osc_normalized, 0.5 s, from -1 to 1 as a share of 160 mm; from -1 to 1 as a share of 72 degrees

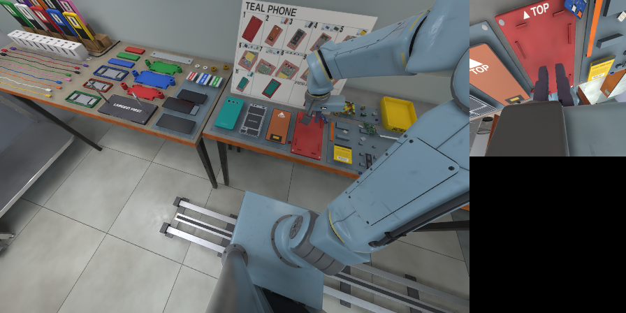R 444 60 877, 0 -24 -97, 0 -97 24, 12. Base. Camera 0 204 1310, 44 14 -89, 31 -95 0

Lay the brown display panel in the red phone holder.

[-0.133, 0.752, -0.029, -0.260, 0.002, 0.007, 0.68, 0.000, 0.000, 0.000]
